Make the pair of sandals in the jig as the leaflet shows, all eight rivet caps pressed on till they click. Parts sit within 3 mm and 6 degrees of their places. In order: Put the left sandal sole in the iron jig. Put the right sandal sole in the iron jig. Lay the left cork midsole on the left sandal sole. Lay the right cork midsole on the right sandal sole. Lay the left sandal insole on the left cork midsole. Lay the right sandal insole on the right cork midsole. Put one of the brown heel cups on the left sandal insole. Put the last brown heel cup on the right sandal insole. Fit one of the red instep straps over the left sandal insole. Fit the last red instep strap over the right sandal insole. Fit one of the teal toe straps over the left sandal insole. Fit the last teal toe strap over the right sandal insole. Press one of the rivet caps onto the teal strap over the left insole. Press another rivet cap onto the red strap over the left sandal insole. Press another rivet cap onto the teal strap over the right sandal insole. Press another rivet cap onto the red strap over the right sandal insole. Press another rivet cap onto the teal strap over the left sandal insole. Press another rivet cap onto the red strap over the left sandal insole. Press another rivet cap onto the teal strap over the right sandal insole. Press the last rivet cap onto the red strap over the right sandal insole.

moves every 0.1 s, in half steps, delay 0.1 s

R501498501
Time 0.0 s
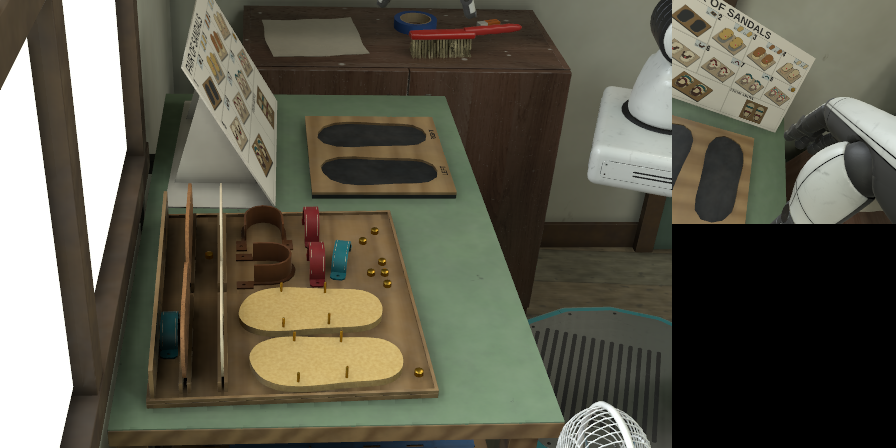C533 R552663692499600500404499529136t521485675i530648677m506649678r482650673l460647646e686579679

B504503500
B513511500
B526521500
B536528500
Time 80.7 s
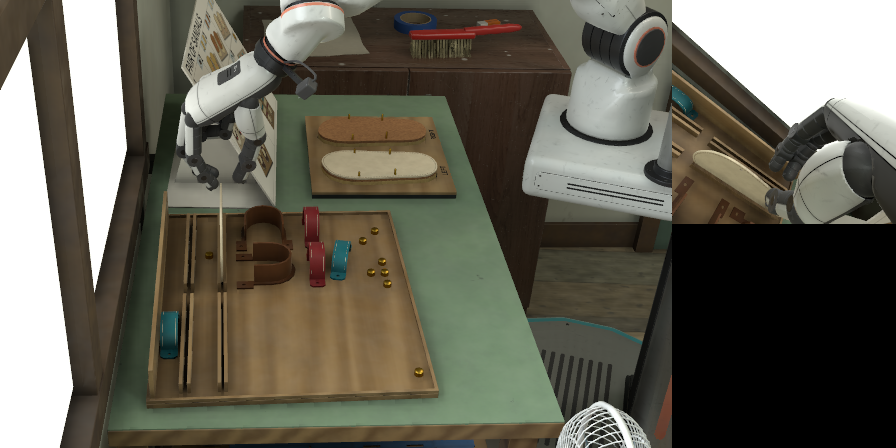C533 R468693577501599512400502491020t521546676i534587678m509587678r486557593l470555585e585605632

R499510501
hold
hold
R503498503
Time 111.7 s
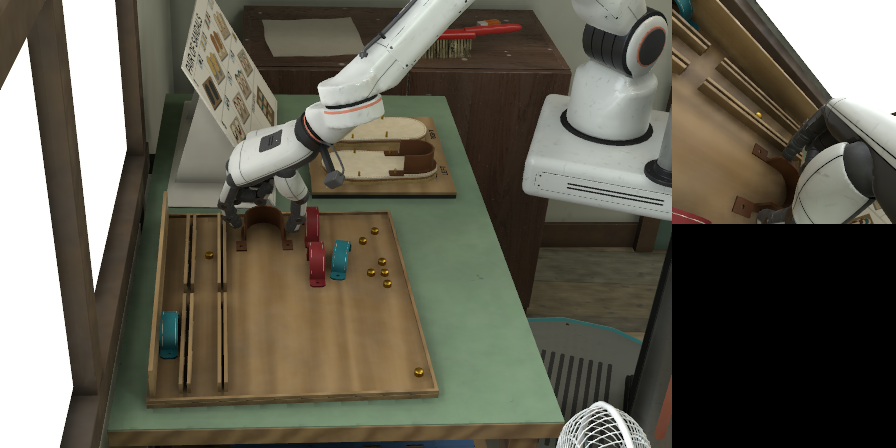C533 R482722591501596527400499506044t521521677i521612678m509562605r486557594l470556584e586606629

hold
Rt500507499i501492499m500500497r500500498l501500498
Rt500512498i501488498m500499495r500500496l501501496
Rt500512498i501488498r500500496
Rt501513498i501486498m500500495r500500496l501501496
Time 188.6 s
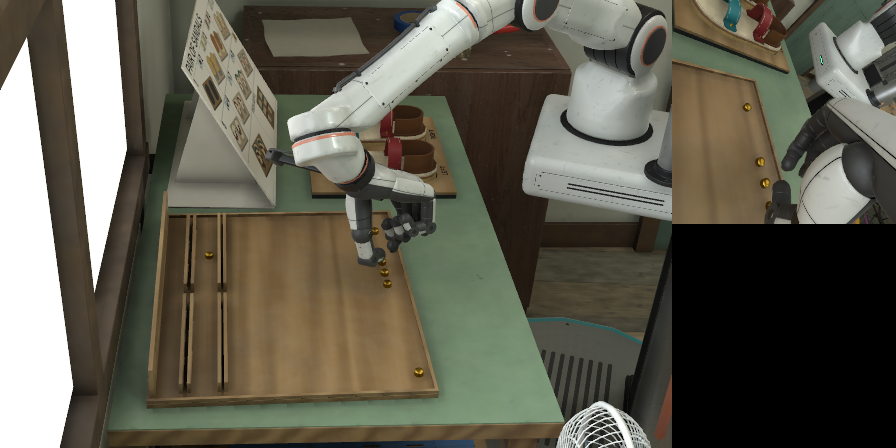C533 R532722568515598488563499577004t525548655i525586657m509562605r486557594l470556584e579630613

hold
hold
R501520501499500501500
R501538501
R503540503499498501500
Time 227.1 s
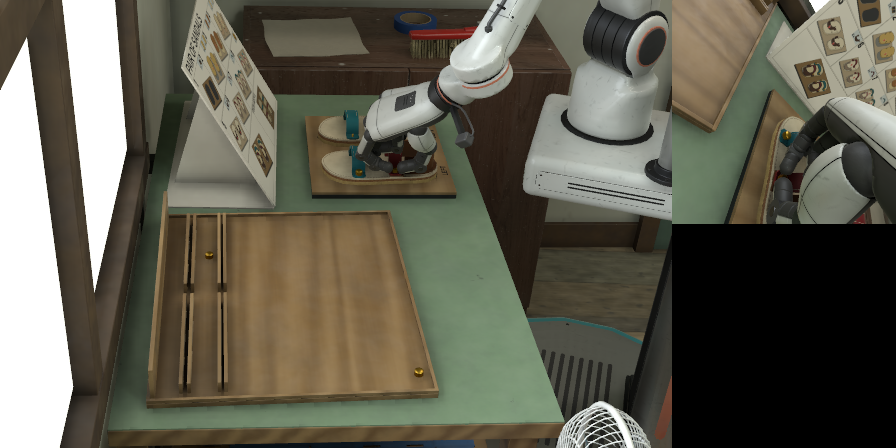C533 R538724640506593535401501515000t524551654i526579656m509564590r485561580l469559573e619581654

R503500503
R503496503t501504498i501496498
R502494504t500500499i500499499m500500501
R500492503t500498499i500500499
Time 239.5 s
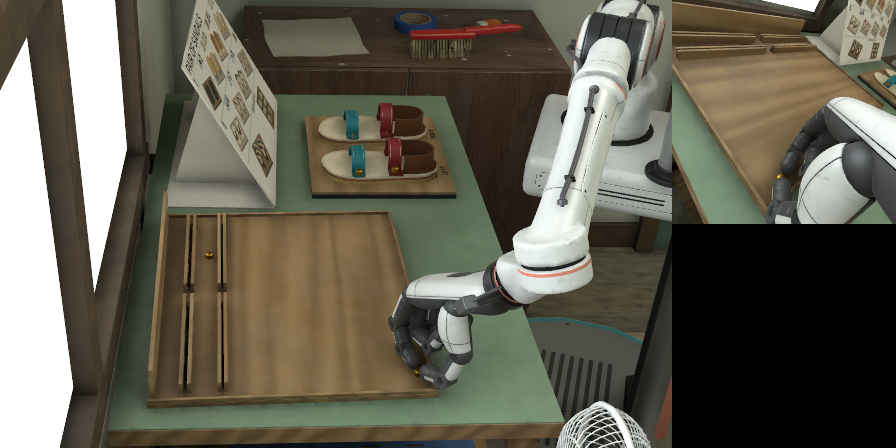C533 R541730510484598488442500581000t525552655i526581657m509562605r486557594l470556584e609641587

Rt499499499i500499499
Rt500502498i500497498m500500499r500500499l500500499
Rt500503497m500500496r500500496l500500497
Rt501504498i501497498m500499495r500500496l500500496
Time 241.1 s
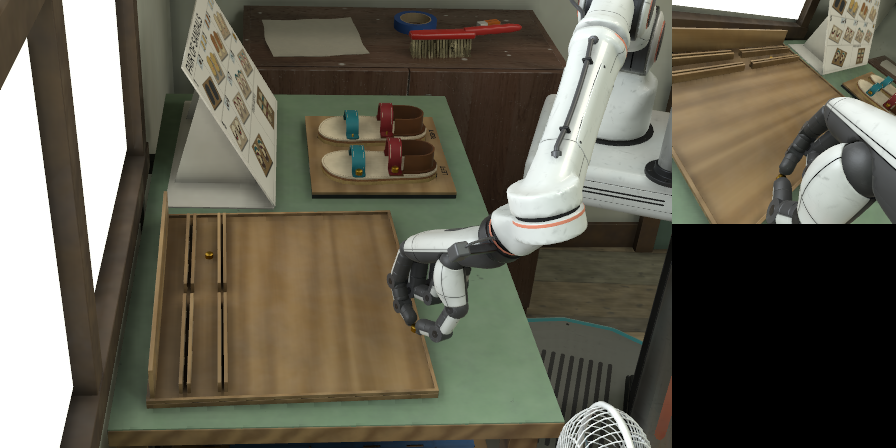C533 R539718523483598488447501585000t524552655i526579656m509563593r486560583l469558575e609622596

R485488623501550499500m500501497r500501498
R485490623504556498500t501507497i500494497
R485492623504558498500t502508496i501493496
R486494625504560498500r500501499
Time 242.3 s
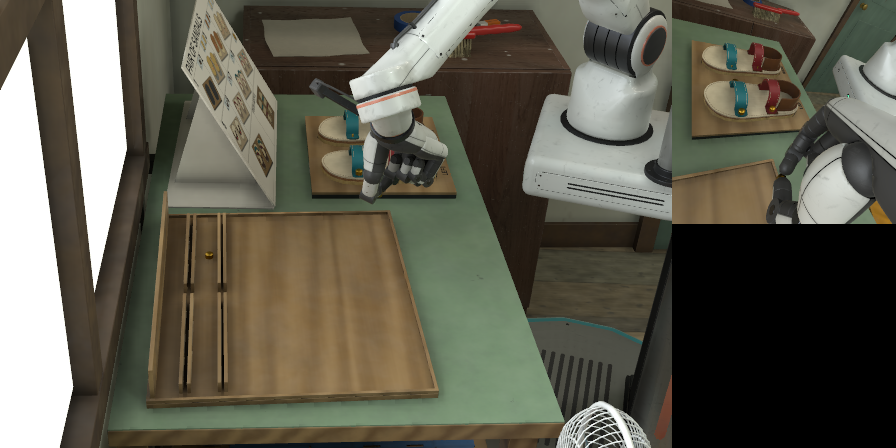C533 R528712606483598510564503577000t525552655i526579657m509564589r486561579l468559572e591601630

R485494623501558499500
R485494623501558499500
R483494622501558499500
R483494622501554499500
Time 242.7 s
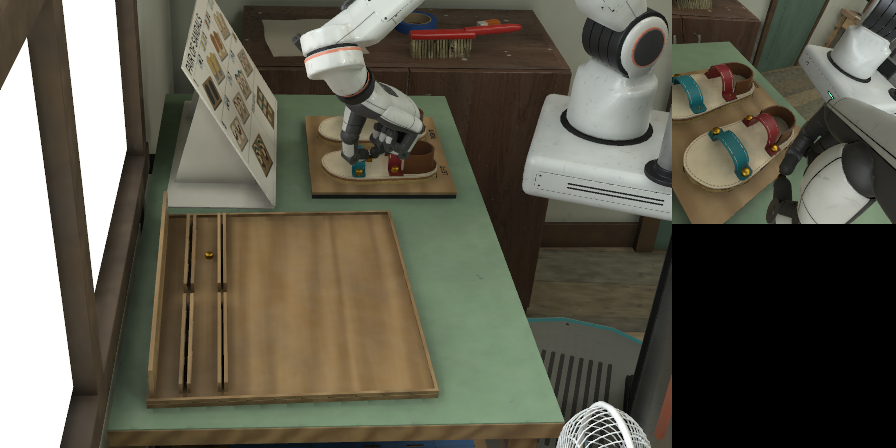C533 R526711630489598515588503547000t525552655i526579657m509564589r486561579l468559572e587600641

R483496622500550500500
R483502622501540501500
R485510621501532501500
R488528602503520500500
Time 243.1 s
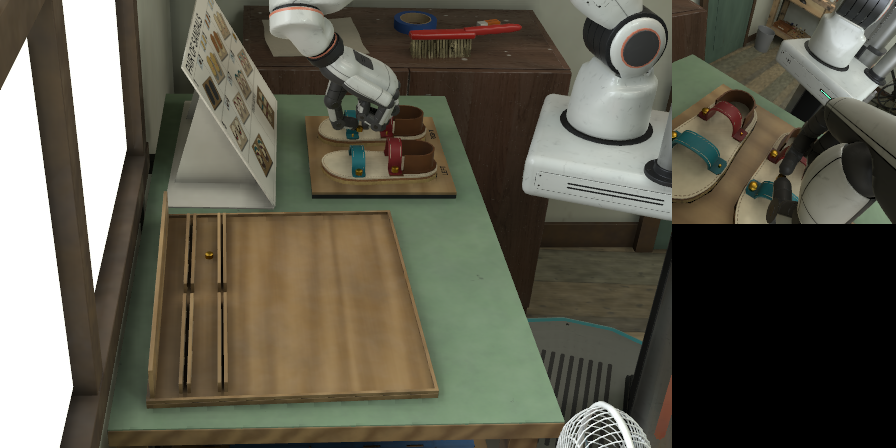C533 R521711660496598518600502509000t525552655i526579657m509564589r486561579l468559572e580601658

R492542581503510500500
R498544545
R502536516
R503520500
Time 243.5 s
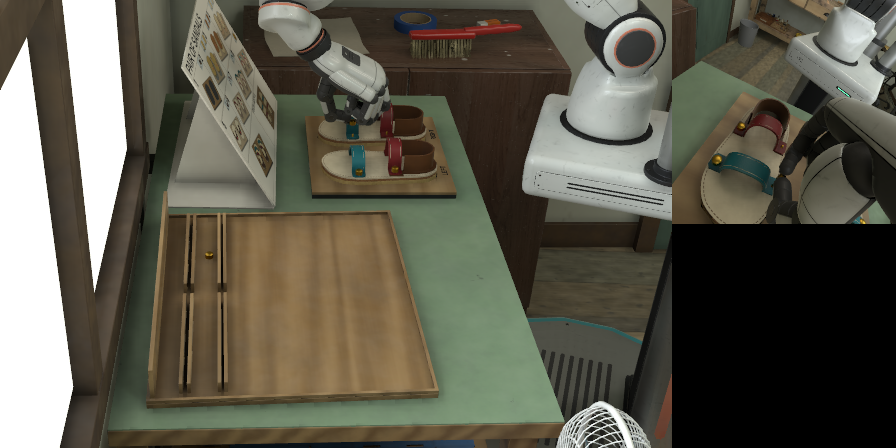C533 R520719674498598518600502501000t525552655i526579657m509564589r486561579l468559572e576604663

hold
hold
Rt502506497i501496498m500500499
Rt501504498i500498499m499500500
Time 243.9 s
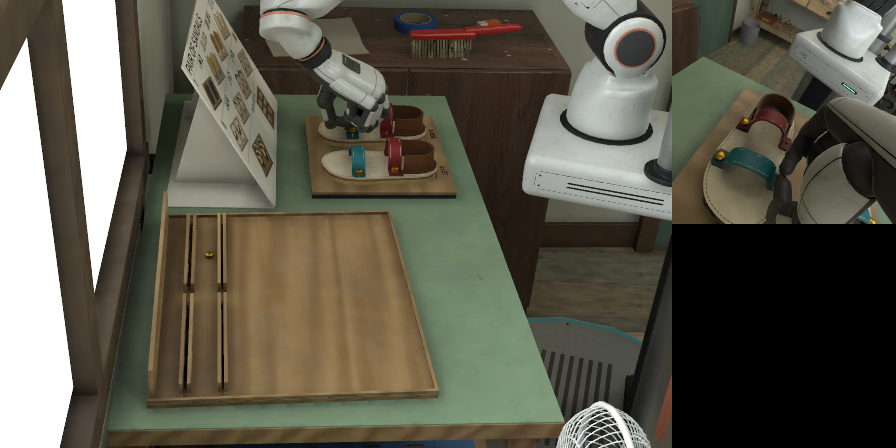C533 R520722674498598519600502502000t525552655i526579657m509564589r486561579l468559572e575605662

Rm500500501r499499501l501500501
Rt501504498m500499502r500499502l501500502
Rm500499503
R503498500
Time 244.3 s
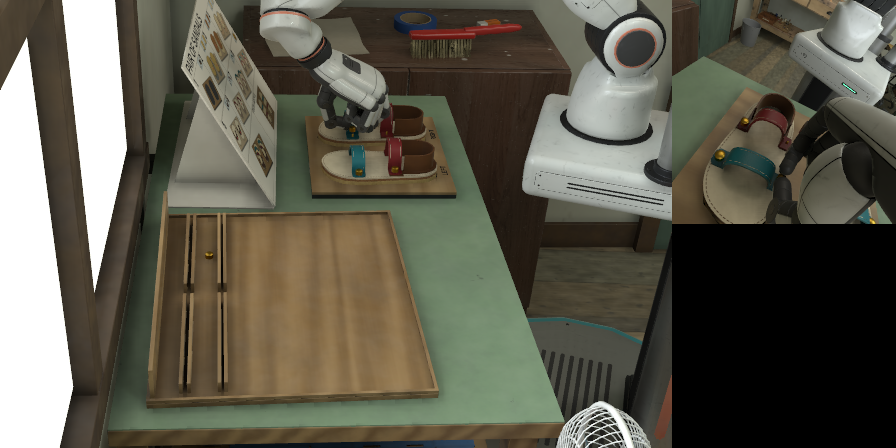C533 R520722674498598519600502502000t525552655i526579657m509563590r486561581l469559573e575605662

R504498498
hold
hold
hold
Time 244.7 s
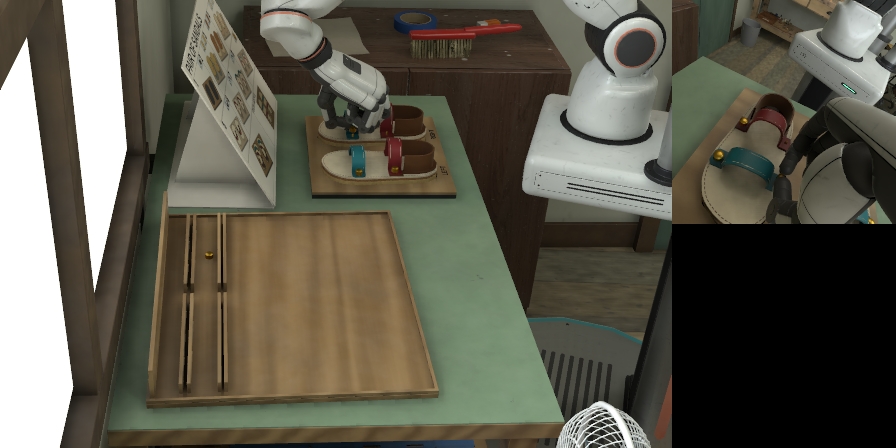C533 R520722674497598519600502502000t525552655i526579657m509563592r486561582l469559574e575605662

R501500501497500500500
R501504501
R503506503499500499500
R504504501
R501502501
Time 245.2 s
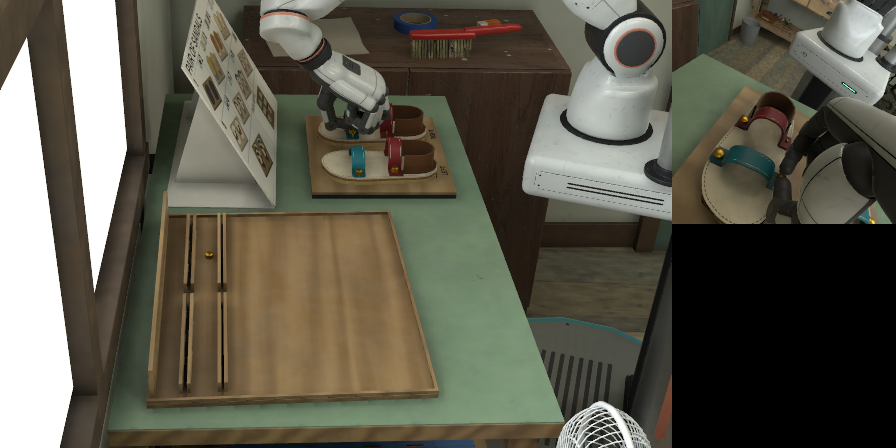C533 R520723674498598518600501502000t525552655i526579657m509563592r486561582l469559574e574605663

R501504501
hold
R504502501
R503502500
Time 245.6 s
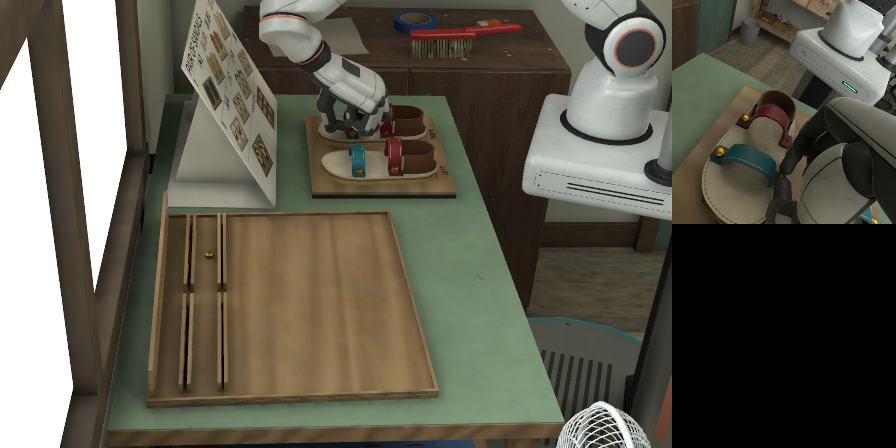C533 R520724674498598518600501502000t525552655i526579657m509563592r486561582l469559574e574606663

hold
hold
hold
R501502501
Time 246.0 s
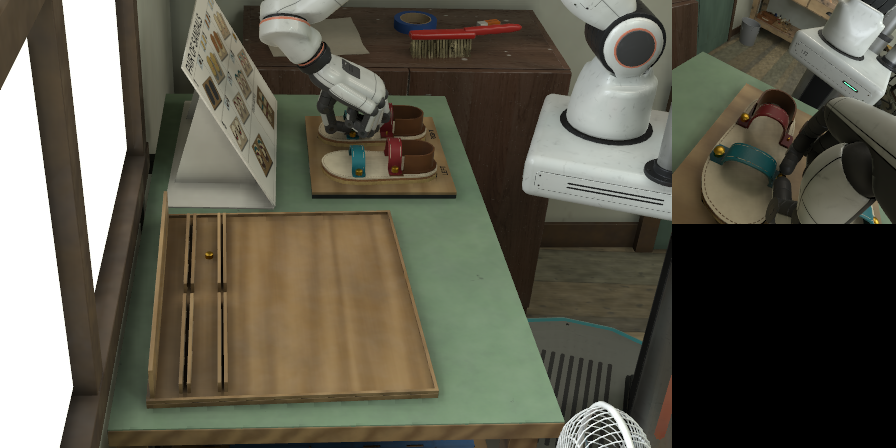C533 R520724673498598518600501502000t525552655i526579657m509563592r486561582l469559574e574606663

R501508501
R501510501
R501512501i501496499
Rt501505498m500501499r499500499
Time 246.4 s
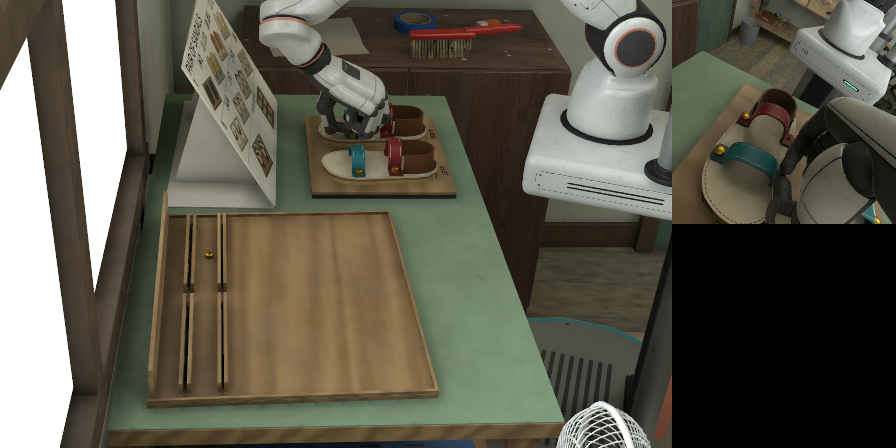C533 R520725674498598518600501502000t525552654i526580656m509563592r486561582l469559574e574606663

Rt501506497i501495499m500501498l501500499
Rt500507497m500501498r500501498
Ri500494499m500500498
R501508501t501510496i501492498
R501502501t502517492i503486494m500500501r500499501l500500501
R501496501t502515493i503487494m500500501
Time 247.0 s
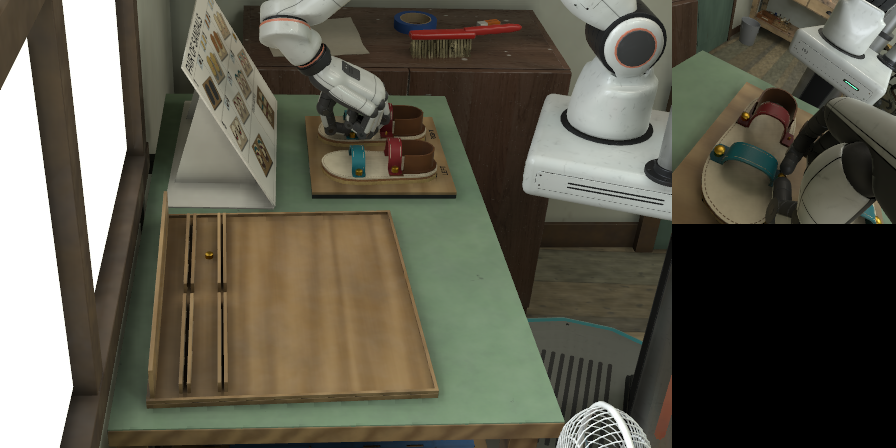C533 R520725673498598518600502502000t525552654i526579656m509564589r486561580l469559573e574606663

R503494503t500505498i500495498r500500499l501500500
R503492503t499499499i498501499m500500499r500501499l500500499
Rt500498499i499502499
Rt500497499i499503499
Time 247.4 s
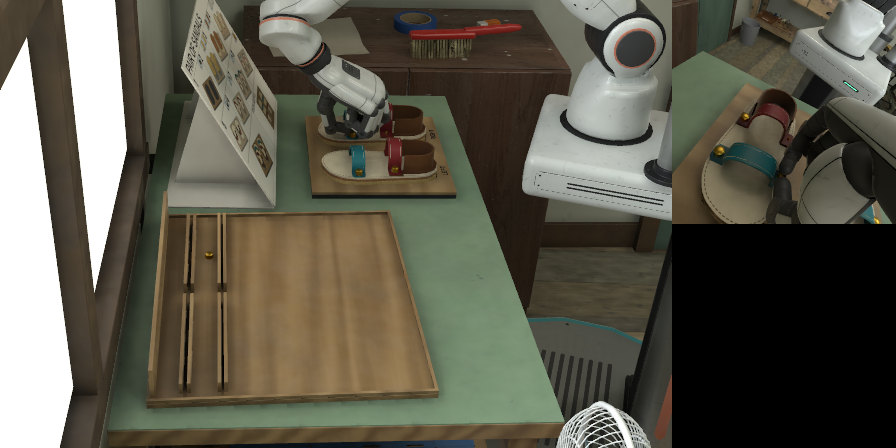C533 R520724674498598518600501502000t525552655i526579656m509564590r486561580l469559573e574606663

R501496501t500496500i499503500
R501490501t500498500i499503500m500500501r500500501l501500501
R498472496i500503500m500499507r500498506l501499502
R493456485500498500500i500502500m500499508r500499506l501497507
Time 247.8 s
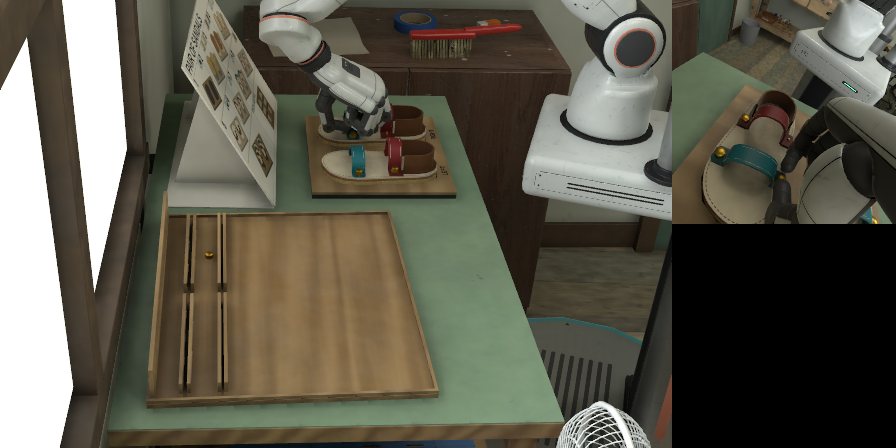C533 R520723674498598518600501502003t525549654i526583656m509564590r486561580l468559573e574606663

R476452452501490501500t500499501i500501501m500500509r499500506l501498504
R457460420503478500500m500502505r499501505l502497505
R445472398506460500500m500500503r500500503l501498504
R439484390506446500500m500500503r500500503
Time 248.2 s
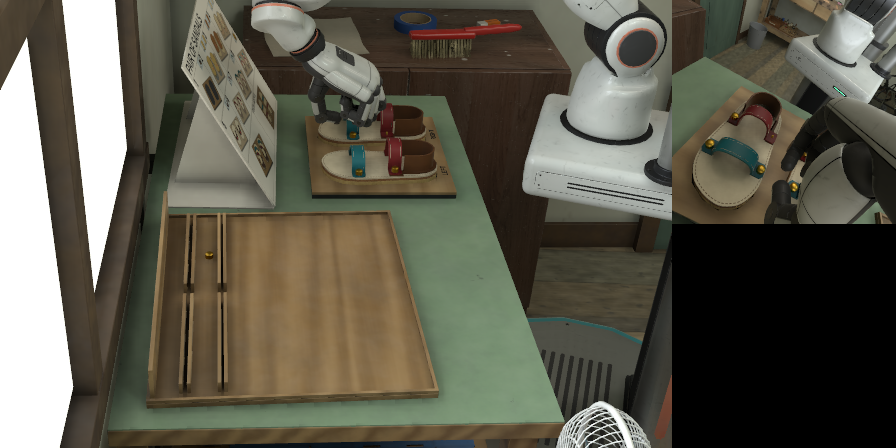C533 R514714664496598518599502510005t525548655i525586657m509563600r486560588l470556579e575606658

R441492385506438503500r500499502l500500502
R442498387506434506500m500500503l500501502
R442498387506432506500r500499501
R439498387506432506500m500499502r500499501l500501502
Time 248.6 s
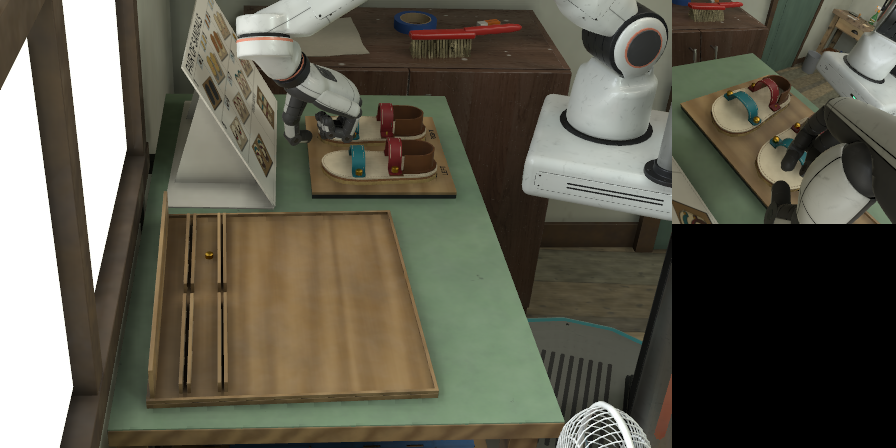C533 R501712640488597519586501551005t525547655i525585657m509563603r486559591l470554583e572614641

R439498390504432507500r500499501
R439498390503430508500r500499501
R439498387502430510500r500499501
R439498390502432510500r500499501
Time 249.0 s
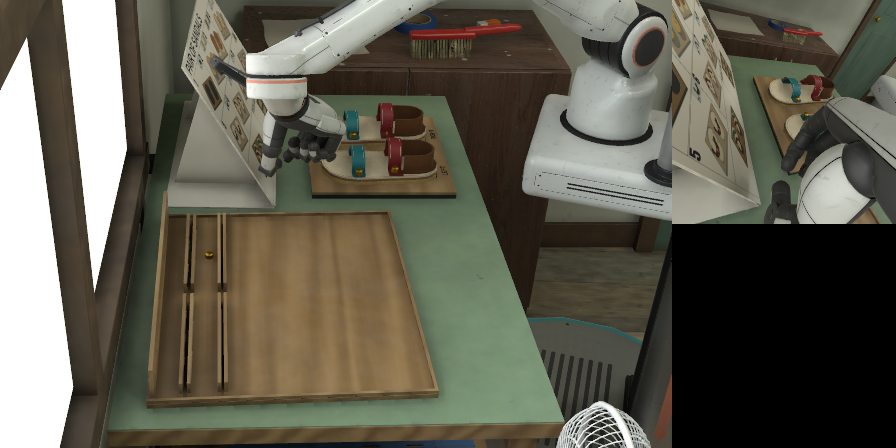C533 R485711613475596513545500589005t525547655i525585657m509562605r486558593l469555585e574623624

R438500391500434508500
R439506393500438508500
R444516400497452509500
R450526411496468507500
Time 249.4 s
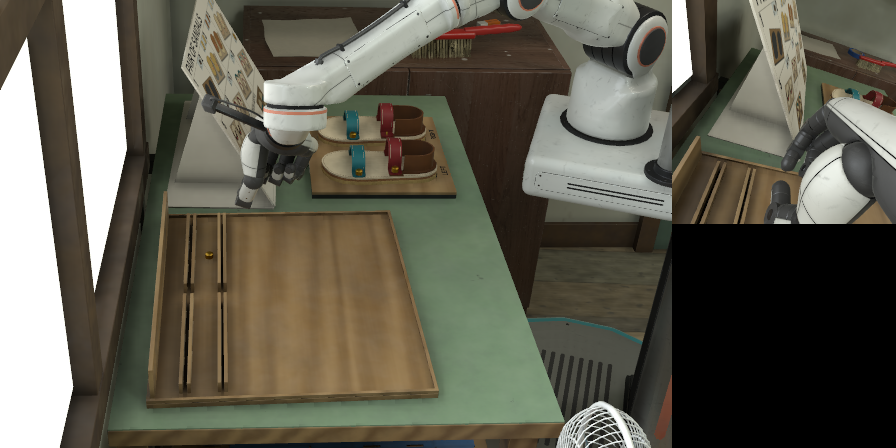C533 R473712591469595503506499600005t525547655i525585657m509562605r486557594l469555585e575629618

R464538436497482506500
R482544466499492504500
R493530487
R497512497
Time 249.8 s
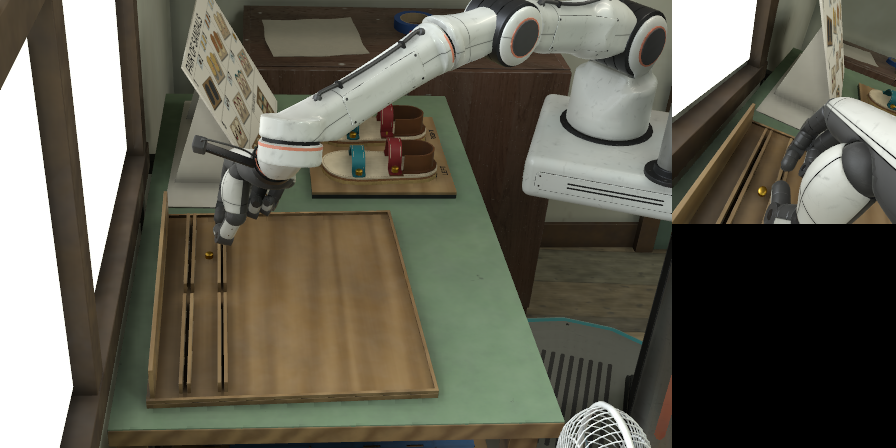C533 R465721577467594498491499600005t525547655i525585657m509562605r486557594l469555585e573646611

hold
hold
hold
R492508500499498501500
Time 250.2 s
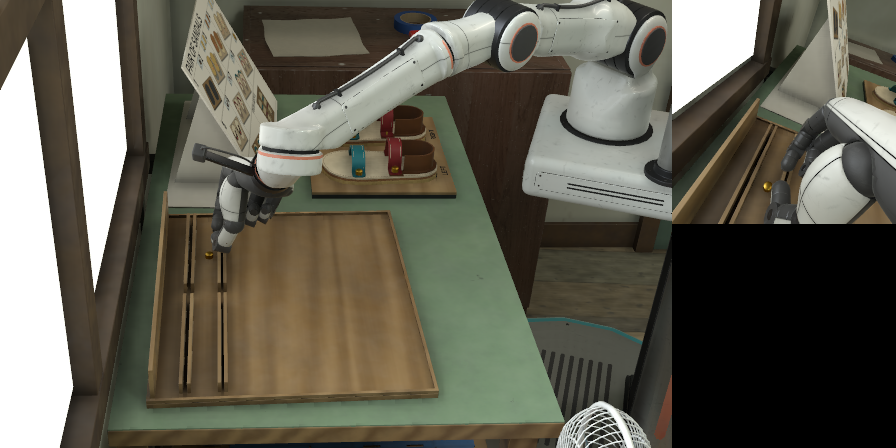C533 R465721577466594497491500600005t525547655i525585657m509562605r486557594l469555585e573646612

R482520499
R486530500
R493528502
R499522501
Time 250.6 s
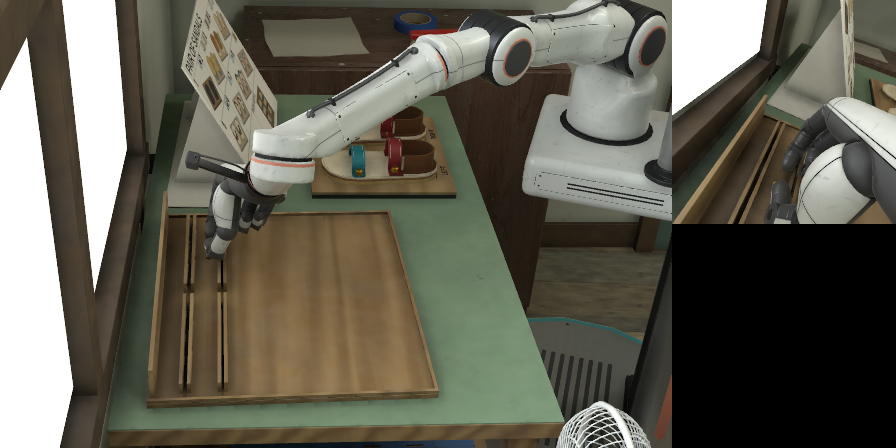C533 R462726576466594497490500599005t525547655i525585657m509562605r486557594l469555585e571654611

R499516501
hold
Rt499500500
R504500501
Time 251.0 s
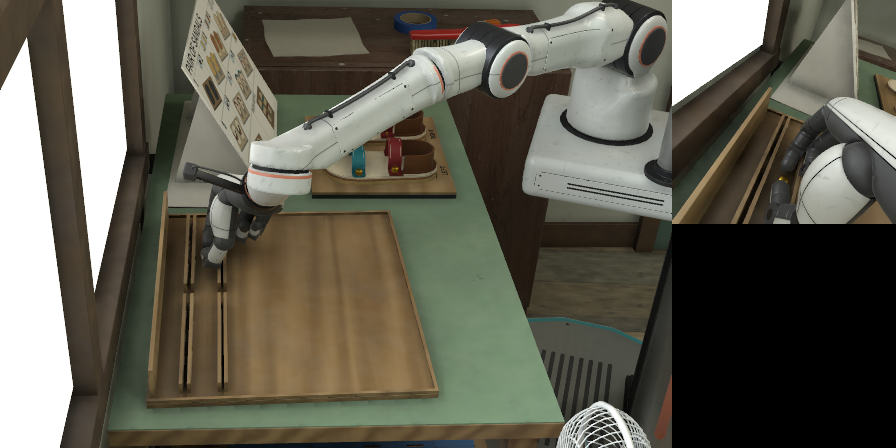C533 R461729576466594496490500599005t526547655i525585657m509562605r486557594l469555585e570657611

Rt498503500i500497500
Rt498505500i500495500
Rt499505500i501495500
Rt499505499i501495499
Rt499504499i501495500
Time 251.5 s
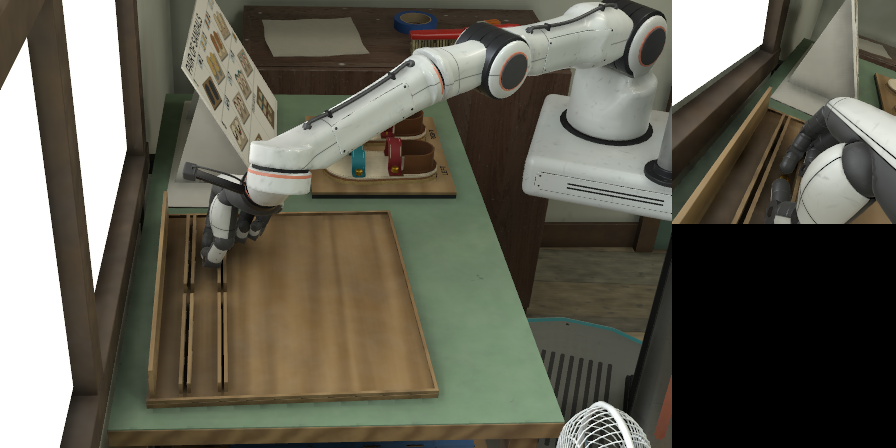C533 R461729576466594496490500600000t526551655i526581657m509562605r486557594l469555585e570657611

Rt499500499i500498500
Rt499502498i500497498r500500499l501500499
Rt499505497i501495496m500500496r500500496l501501496
Rt499508497i501493496r500500496
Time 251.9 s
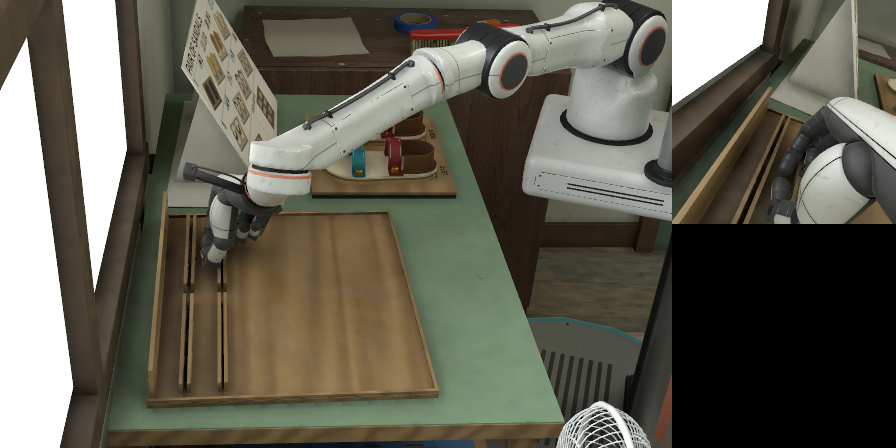C533 R461729576466594496490500600000t526551655i526579657m509562605r486557593l470555585e570657611

Rm500500495r500500496l501501496
Rm500500495r500500496l501501496
Rt499508496r500501496
Rm500500496r500501496l500501497
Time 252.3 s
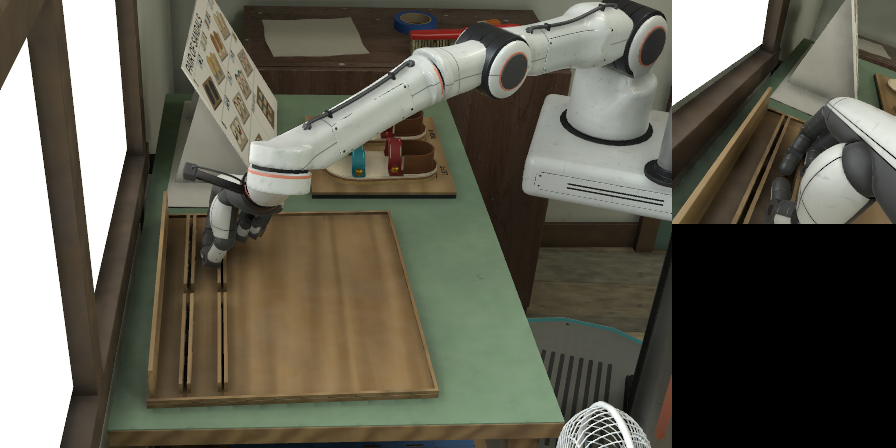C533 R461729576466594496490500600000t526551655i526579657m509562599r486557588l470557579e570657611

R504496501m500500496r500501496l500501497
R504480501
R507464504m500500496r500501496l500501497
R519460509m500501496l500501497
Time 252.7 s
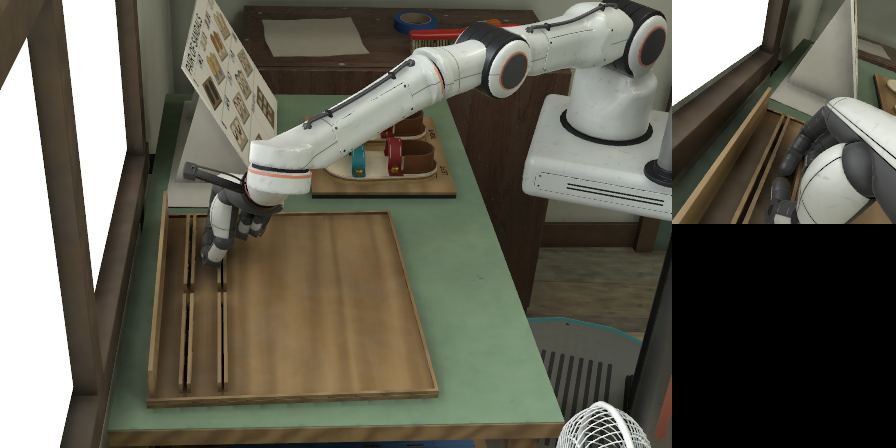C533 R461727576466594496490500599000t525551655i526579657m509562593r486558583l470558575e571654611

R532468516t500505498i501495498r499502498
R539472520t500504498i501496498
R544476523499500499500t500505498i501495497r499502500
R556484528t501506497i501494496m500501500
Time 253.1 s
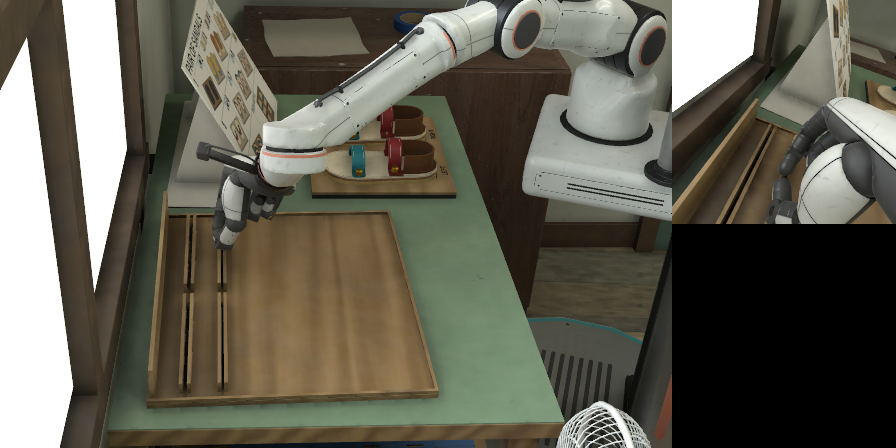C533 R467721579465594496489500599000t525551655i526579657m510563590r486560580l469559572e575634614

R567492534t501507497i501493496r500501499
R573500536499500499500t501508496i501492496m500501499
R574514538
R567528537500502497500
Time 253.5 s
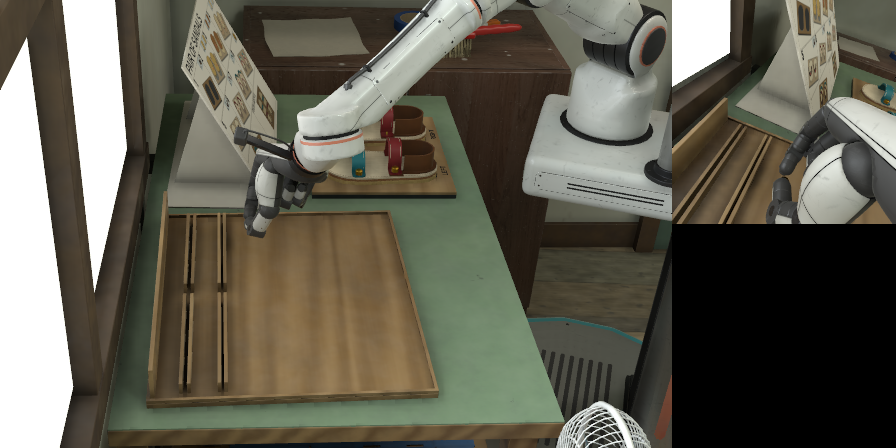C533 R481720586465594494489502599000t525551655i526579657m510564589r486561580l469559572e584616619

R543536522
R516532510
R503524503i501493496
R501514501t501506497i501495497
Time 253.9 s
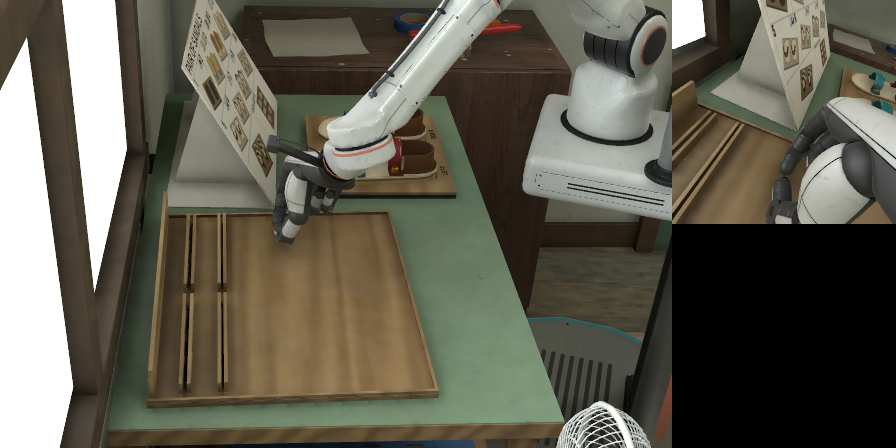C533 R488728590466594494490502599000t525551655i526579657m510564589r486561580l469559572e584615619

R501504501t501504498i501496498m500499501l500500501
Rm500499502r500500501
Rm500499503r500499502l501499502
hold
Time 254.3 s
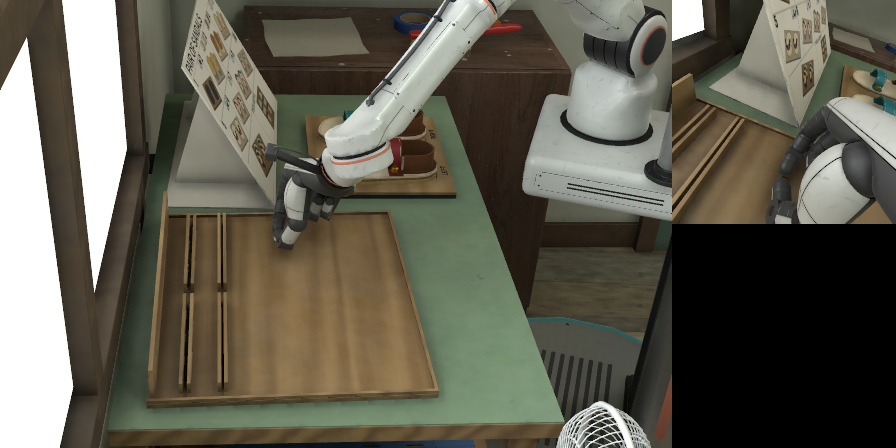C533 R488729590466594494490502599000t525551655i526579657m510564590r486561580l468559573e584616619

Rt500503499i500498499m500500501
Rt500501500i500499500m500500499r500501499l500501499
Rt500499500i500501500l499501499
Rt500498500i500502500
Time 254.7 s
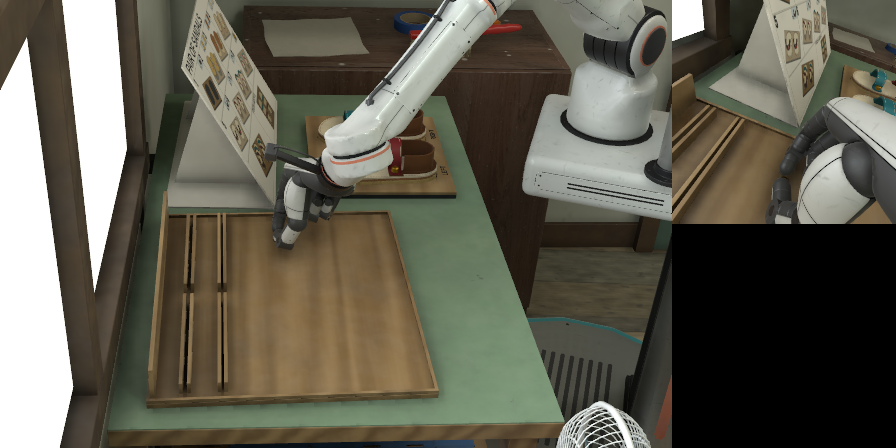C533 R488729590466594494490502599000t525551655i526579657m510563591r486561581l469559573e584616619

Rt500497500i500503500
Rt500496500i499506500m500499506r500497504l501499502
Rt500498500m499500508r500499505l502497505
Rm499500509r500499506l501499504
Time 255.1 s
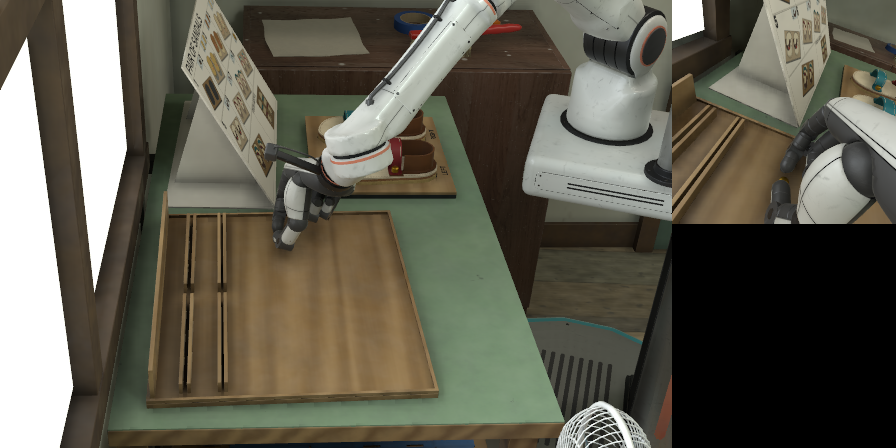C533 R488729590466594494490502599005t525547655i526584657m510562594r486559583l468558574e584616619

Rm500500503r500499503l502497505
Rt500501499m500500503r500500503l501497504
Rm500500503r500500503l501498504
Rr500500503
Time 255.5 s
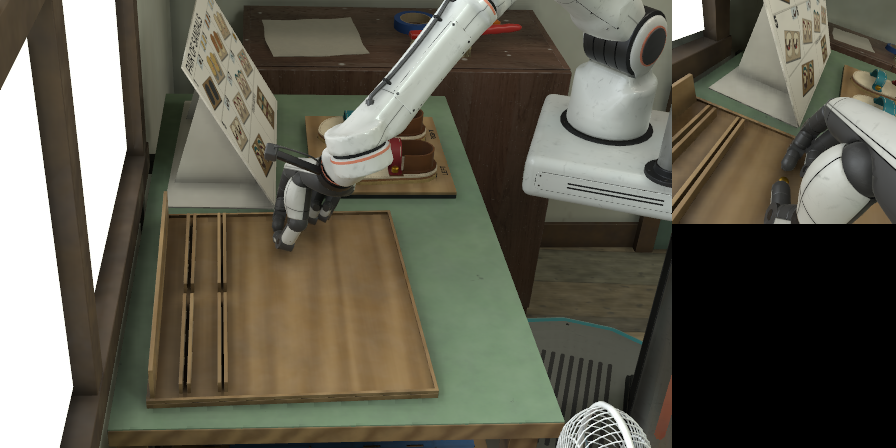C533 R488729590466594494490502599005t525548655i525586657m509562601r486559589l470554581e584616619

Rm500500503r499500503l500501502
R501494501m500500503r499500503l500501502
R501480501r500499502
R501462501501500496500
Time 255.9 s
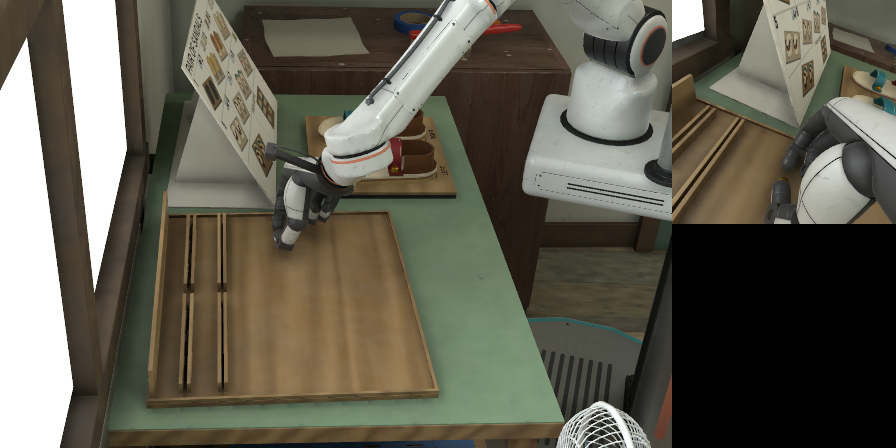C533 R488728590466594494490502599005t525548654i525586657m509562605r486558593l470555584e584615619

R506442500502500486500r500499501
R508446500505500477500
R510484501505500480500
R510518501504500487500
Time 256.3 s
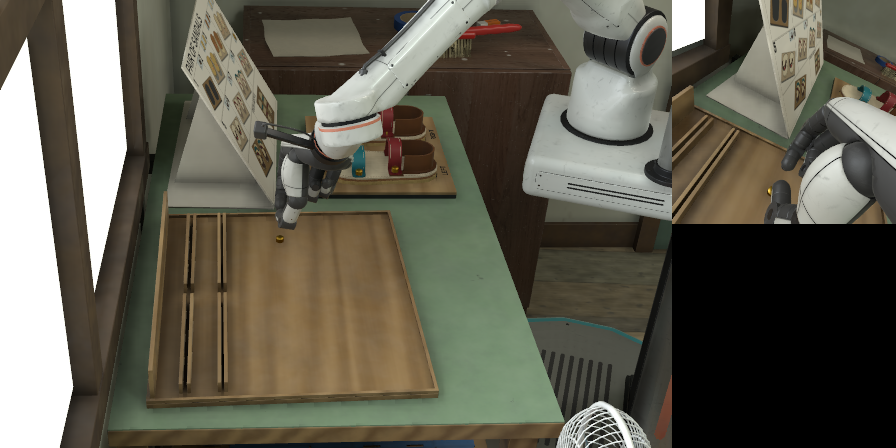C533 R490718590477597497490501599005t525548654i525586657m509562605r486557593l470555584e585614621

R507520501503500494500
R504504501
hold
hold
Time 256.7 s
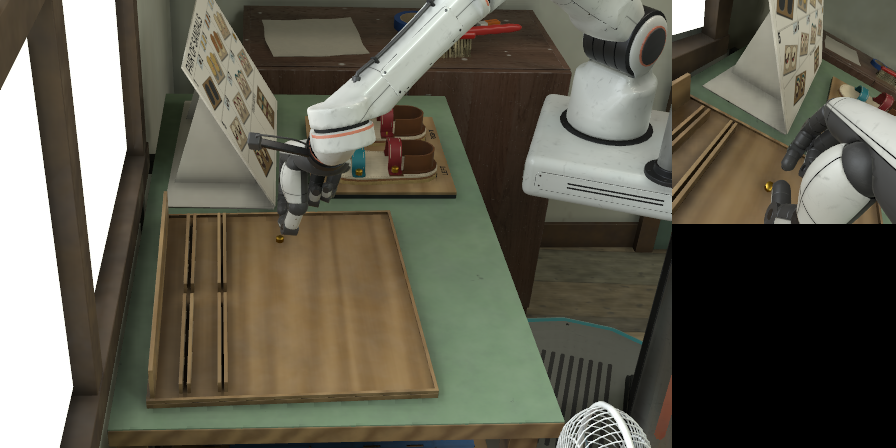C533 R491722590481598498490500599005t525548654i525586657m509562605r486557593l469555584e583617619

hold
R497518500
R493538499
R494540500
R499526501499500501500
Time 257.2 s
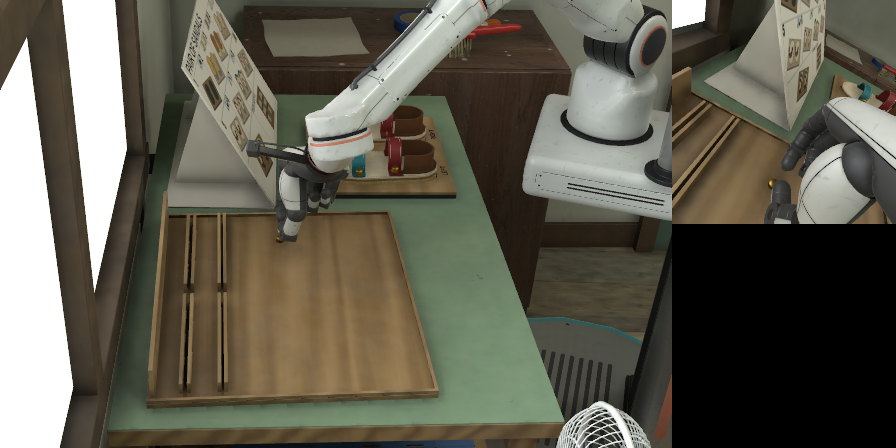C533 R490726590481598499490500599005t525548654i525586657m509562605r486557593l469555584e581619618

R501510501
hold
hold
Rt499502500i500497499
Rt500504500i501494499
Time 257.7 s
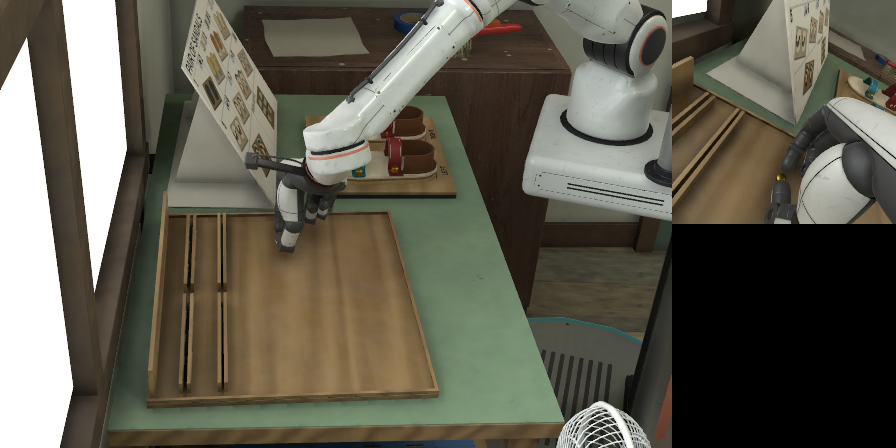C533 R489730590481598498490500599005t525548654i525586657m509562605r486557593l469555584e581621618

Rt500504500i501495500
Rt500503500i500495500
Rt500503500i500495500
Rt500503500i501495500
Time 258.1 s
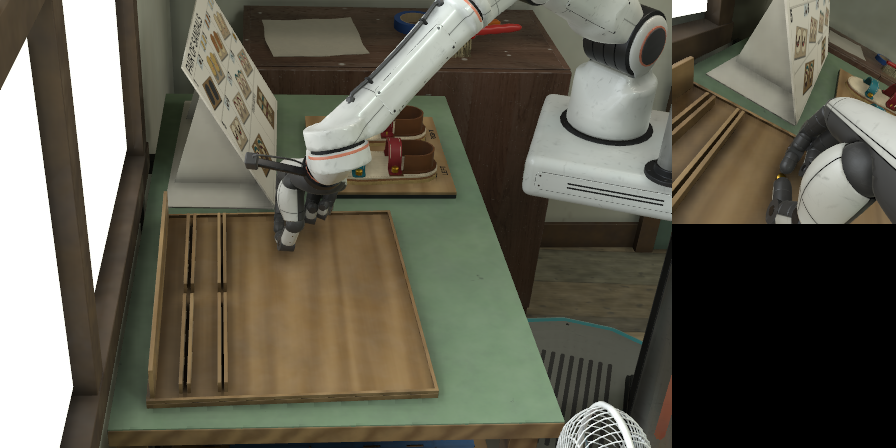C533 R489730590481598498490500599000t525552654i526580657m509562605r486557593l469555584e581621618

Rt500499499i500499499
Rt500502498i500496497m500500498r500500498l501501499
Rt501506497i501494496m500500495r500500496l501501496
Rt501507497r500500496
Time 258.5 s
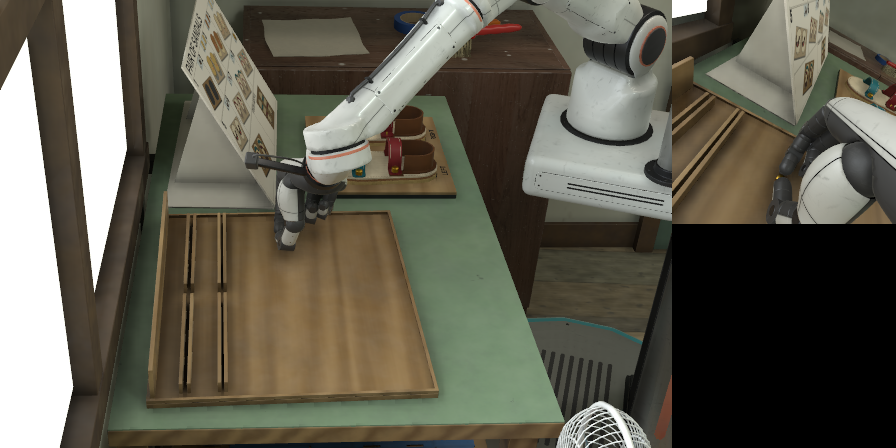C533 R489730590481598498490500599000t524551654i526579657m509562604r486557592l470556583e581621618

Rt501508497i501493497m500500495r500500496l501501496
Rm500500496r500501496l501501497
Rm500500496r500501496l501501497
Rm500500496r500501496l500501497
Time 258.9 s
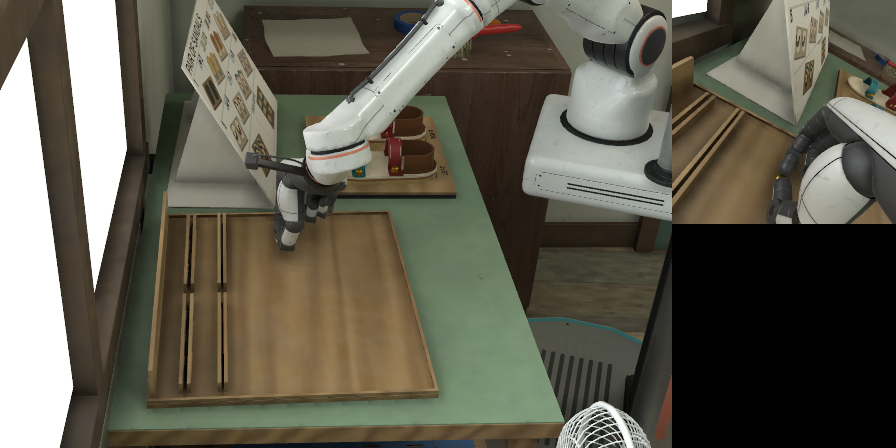C533 R489730590481598498490500599000t524552654i526579657m509562598r486558587l470557579e581621618

Rm500500496r500501496l500501497
R501496501m500500496r500501496l500501497
R503478503m500500496r500501496l500501497
R506456511500502500500
